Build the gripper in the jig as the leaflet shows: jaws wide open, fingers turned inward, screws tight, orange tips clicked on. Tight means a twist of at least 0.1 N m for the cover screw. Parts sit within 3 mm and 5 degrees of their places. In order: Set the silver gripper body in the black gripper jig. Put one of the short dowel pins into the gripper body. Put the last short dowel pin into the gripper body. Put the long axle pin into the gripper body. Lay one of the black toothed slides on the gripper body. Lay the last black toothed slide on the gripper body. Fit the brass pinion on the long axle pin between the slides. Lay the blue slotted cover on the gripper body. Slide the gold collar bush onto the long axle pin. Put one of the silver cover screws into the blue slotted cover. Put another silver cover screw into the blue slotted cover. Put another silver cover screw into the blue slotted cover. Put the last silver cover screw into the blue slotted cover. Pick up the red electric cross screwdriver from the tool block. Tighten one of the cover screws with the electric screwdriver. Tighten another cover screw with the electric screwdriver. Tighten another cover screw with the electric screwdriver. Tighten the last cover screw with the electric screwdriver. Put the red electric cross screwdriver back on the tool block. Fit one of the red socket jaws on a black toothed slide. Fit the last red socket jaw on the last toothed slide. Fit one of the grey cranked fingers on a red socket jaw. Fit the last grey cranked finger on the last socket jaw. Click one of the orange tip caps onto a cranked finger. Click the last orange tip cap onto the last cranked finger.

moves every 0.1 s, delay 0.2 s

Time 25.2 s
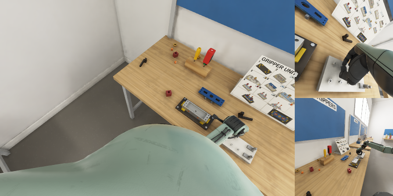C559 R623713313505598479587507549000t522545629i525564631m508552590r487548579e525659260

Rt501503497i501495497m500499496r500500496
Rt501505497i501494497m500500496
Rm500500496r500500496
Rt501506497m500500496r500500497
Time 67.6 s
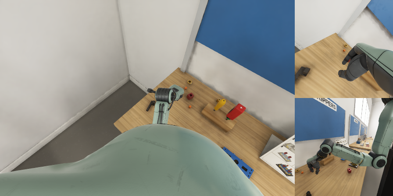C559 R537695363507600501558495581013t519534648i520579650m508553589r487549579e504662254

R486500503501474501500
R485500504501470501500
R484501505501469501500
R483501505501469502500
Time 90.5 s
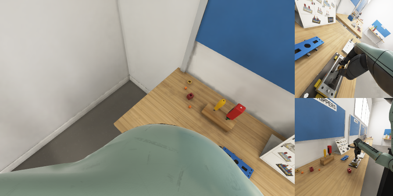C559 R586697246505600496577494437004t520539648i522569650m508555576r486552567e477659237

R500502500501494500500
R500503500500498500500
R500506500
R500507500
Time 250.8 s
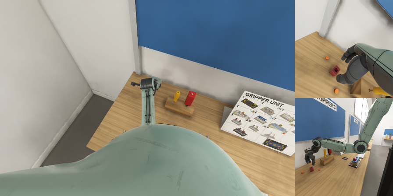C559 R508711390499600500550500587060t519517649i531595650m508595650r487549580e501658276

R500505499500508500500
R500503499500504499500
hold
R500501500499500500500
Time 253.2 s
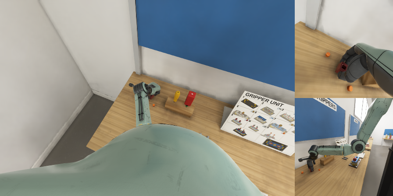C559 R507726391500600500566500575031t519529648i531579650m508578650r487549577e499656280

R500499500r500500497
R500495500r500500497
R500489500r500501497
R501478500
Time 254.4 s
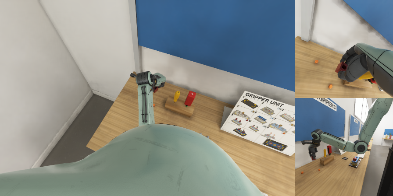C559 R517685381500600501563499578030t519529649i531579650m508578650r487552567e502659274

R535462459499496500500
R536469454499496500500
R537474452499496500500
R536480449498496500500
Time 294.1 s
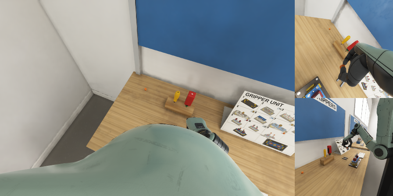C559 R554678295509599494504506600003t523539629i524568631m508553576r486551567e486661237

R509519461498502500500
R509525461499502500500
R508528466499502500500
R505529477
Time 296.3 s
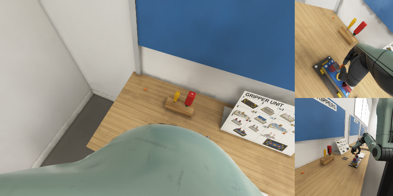C559 R558700273502600492507508599003t523539629i524568631m508553576r486551567e477659245

hold
R500502500
R500504500
R500505500
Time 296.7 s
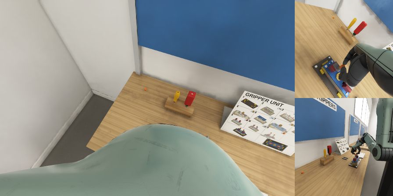C559 R558700273502600492507508599003t522539629i524568631m508554576r486551567e477659245

R499508500
R499510500
R499511500
R499511500t502509498
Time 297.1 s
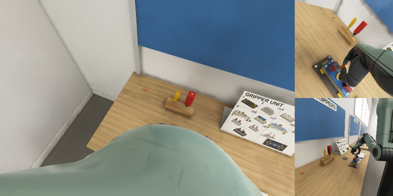C559 R559701274502600492507507599004t521538628i524568630m508554576r486551567e476659245

R498511500
R498511501
R498510501
R498506501
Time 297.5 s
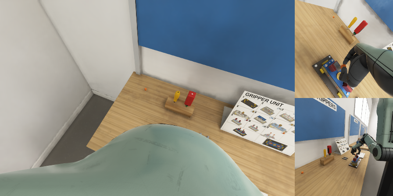C559 R559702274502600492507507599004t520539626i524569631m508554576r486551567e477659245

R498502501
R498499501
R499496500
R499495500
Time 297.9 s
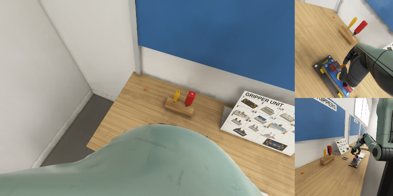C559 R558701273502600492507508599003t521539628i524569632m508554576r486551567e476659245

R500495500
hold
hold
R500499500
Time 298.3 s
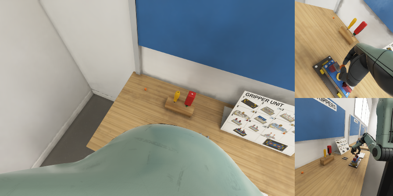C559 R558700273502600492507508599003t522539629i524568631m508554576r486551567e477659245

Rt500508495
R500499500
hold
hold
R500501500500497501500
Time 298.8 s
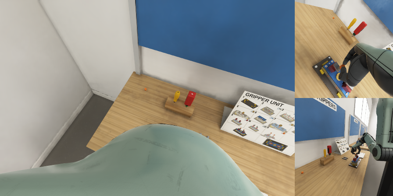C559 R558699273502600492507508599003t522539629i524568631m508554576r486551567e477659245

R501503500501494502500
R501503500
hold
R500501500500499500500
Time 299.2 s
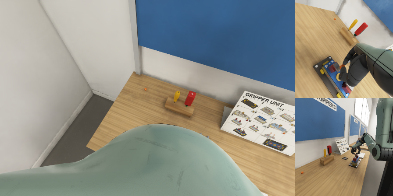C559 R558700273501600493502507600003t522539629i524568631m508554576r486551567e479660245

hold
hold
Rt500507497i501495498
Rt500502499i500498499
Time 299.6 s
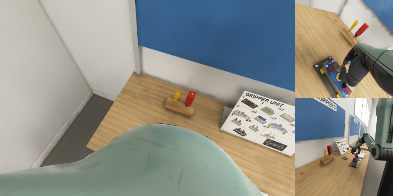C559 R559700273501600493501507600003t522539629i524568631m508554576r486551567e479660245

Rt500499500i500501500
hold
Rt500499500i500502500
Rt500498500
Rt500496500i499503500
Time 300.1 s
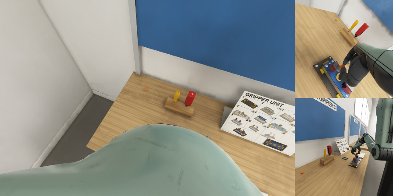C559 R559701273501600493501507600005t522538629i524569631m508554576r486551567e479660245

Rt500493501i499508500m500499504r500499504
Rt500496500m500498508r500498506
Rt500500499m500498509r500499506
Rm500500507r500499507
Rt500502500m500500505r500499506
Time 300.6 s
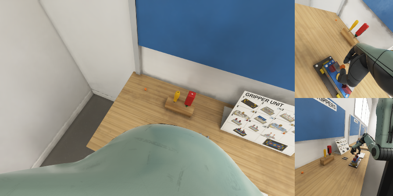C559 R558701273500600493501507600013t522532629i523577631m508552582r487550572e479660245

Rm500500504r500499505
hold
hold
R499495500t500497500i499504500
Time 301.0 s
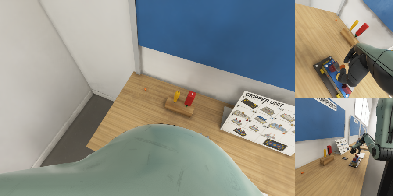C559 R558701273500600493501507600011t522534629i523578631m508552589r487549579e479660245

R499489500t500494500i499506499
R500483500
R499479503
R494473515
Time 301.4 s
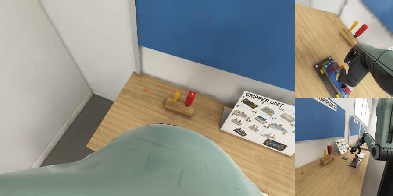C559 R558697273501600493501507600018t522531629i523582630m508552589r487549579e480660245

R488469528
R484476534
R483485535501499500500
R483489536501499499500
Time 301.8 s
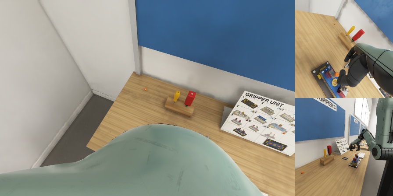C559 R554684284501600492501508600020t522529629i523584630m508552589r487549579e482660241

R484492536
R484494536
R483495536
R483496537501499500500
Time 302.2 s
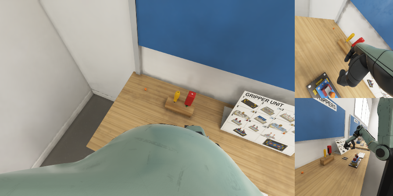C559 R547681298502600492500508600020t522529629i523584630m508552589r487549579e485661235

R483498538
R483499538502499499500
R482499539
R480500543
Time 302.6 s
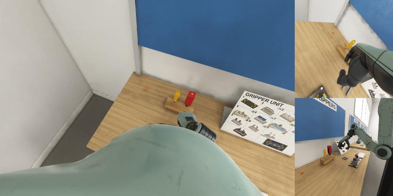C559 R540679314503600492500508600020t522529629i523584630m508552589r487549579e492662234

R479501546501499500500
R477503551501499499500
R474506557501499499500
R473508561
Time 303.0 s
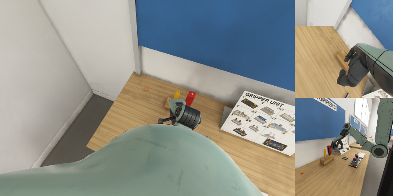C559 R531679333504600492499508600020t522529629i523584630m508552589r487549579e501663243

R472509562501499500500
R472512561502499499500
R472515560502499499500
R472518559501499499500
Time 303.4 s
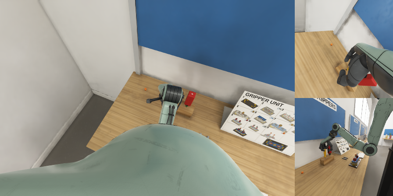C559 R519683360506599492498508600020t522529629i523584630m508552589r487549579e505661261

R473522559501499499500
R475526555502499499500
R478528548
R481530542502499500500
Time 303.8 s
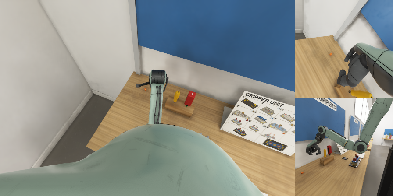C559 R506693388508599492496509600020t522529629i523584630m508552589r487549579e504656281

R484534535502499500500
R487538529502499499500
R490537522
R494533513
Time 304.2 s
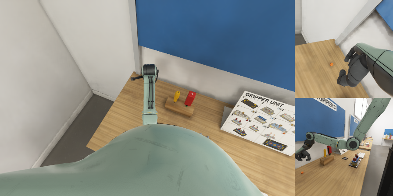C559 R499706403509599492495509600020t522529629i523584630m508552589r487549579e501650294

R498527506
R500518502
R501510500
R501505500
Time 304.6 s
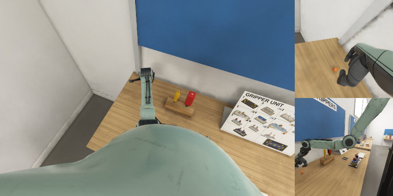C559 R497719409509599493495508600020t522529629i523584630m508552589r487549579e500648298

hold
hold
hold
R500506499t500502500i500498500
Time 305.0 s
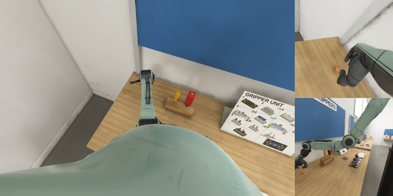C559 R497721409509599493495507600020t522529629i523584630m508552589r487549579e501648298

R500512499t501505500i501495501
R499517499
R499518499i500495500
R500516500t500502500i500494500
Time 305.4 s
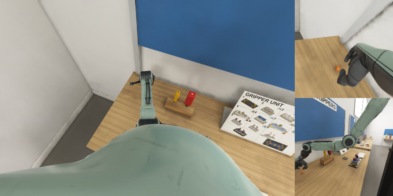C559 R497725408509599493495507600014t522533629i523580631m508552589r487549579e500648298

R500512500i501494500
R500508500t500502500i501495500
R500505500t500503500i501494500
R500502500t500504500i501495500
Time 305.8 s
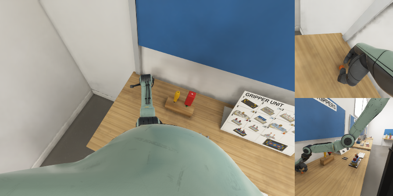C559 R497731408509599493495507600009t522535629i524574631m508552589r487549579e500647300

Rt500504500i501495500
Rt499504500i500495500
Rt500499499i500499499
Rt500502498i500497498m500500499r500500499
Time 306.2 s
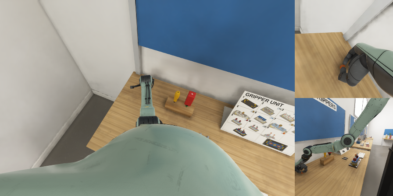C559 R497732408509599493495507600003t522538630i525568632m508552589r487549579e500647300

Rt501505496i501495496m500500496r500500496
Rt501507497i501494497
Rm500500496r500500496
Rt501509497i501492497m500500496r500500497
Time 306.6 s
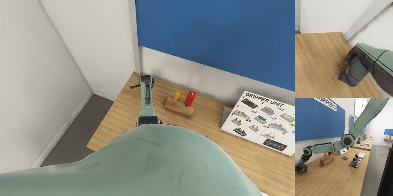C559 R497732408509599493495507600003t522538629i525567630m508552586r487549576e500647300

Rm500500496r500500497
Rt501509496m500500496r500501497
R500496500
R501490499m500500496r500501497
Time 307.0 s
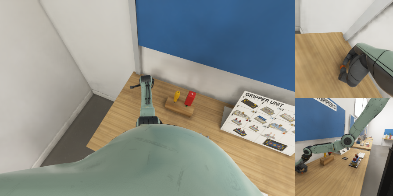C559 R497732408509599493495507600003t522538629i525567631m508552582r487549573e500647300

R502479497
R503469494m500501497r500501497
R506464489500501500500
R510463483
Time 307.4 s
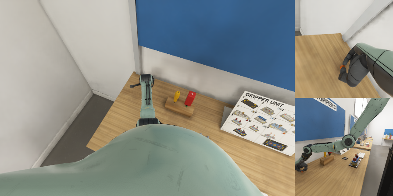C559 R497725407509599494495507600003t522538629i525567631m508552578r487550569e501649296

R513463478499502500500
R516465472499503500500
R518467467499503500500
R522469461499503500500
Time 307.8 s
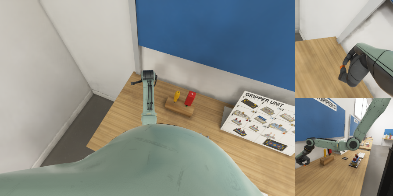C559 R502708399509599494498506600003t522538629i525567631m508553577r486551568e502655285

R526471455499503500500
R528474450498504500500
R530477447498504500500
R531481445499504500500
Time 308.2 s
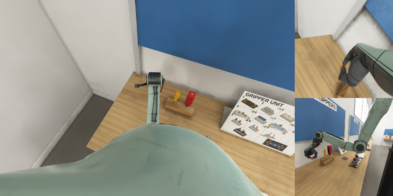C559 R512695381508599494502505600003t522538629i525567631m508553577r486551568e505660269

R531484444499505500500
R531486444498505499500
R532488444498504499500
R532491444498504500500
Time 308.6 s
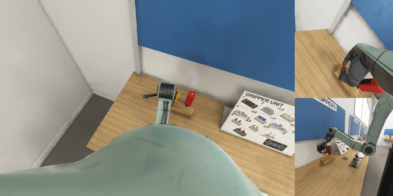C559 R525686357508600494509505599003t522538629i525567631m508553577r486551568e504662251

R531493444498505500500
R529495447498505499500
R527497452499504499500
R525498456499504499500
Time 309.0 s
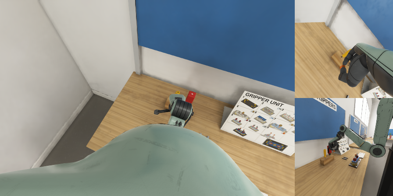C559 R540682329507599493517506598003t522538629i525567631m508553577r486551568e497662237

R524500458498503499500
R523501460498503500500
R522501462499503500500
R521502462499503499500
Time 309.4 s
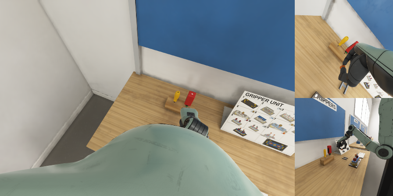C559 R549682312507599492521506598003t522538629i525567631m508553577r486551568e488661233

R521503462498504499500
R521504463498504500500
R521506463499503500500
R522507463499503499500
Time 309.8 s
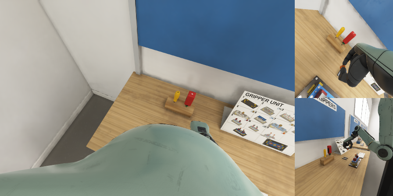C559 R558682296507599492526506596003t522538629i525567631m508553577r486551568e482660236

R522508463498503500500
R522512462498503500500
R523517460499503500500
R520519465499503500500
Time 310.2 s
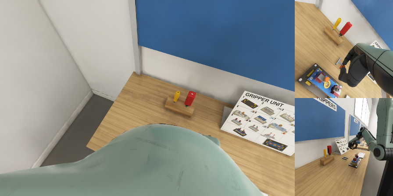C559 R569686277506599491530506595003t522538629i525567631m508553577r486551568e482661243

R514520475
R508519486498501499500
R503514495
R501508499
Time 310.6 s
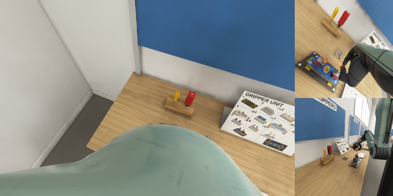C559 R575695266506599491533507594003t522538629i525567631m508553577r486551568e484661247

R500504500
hold
hold
hold
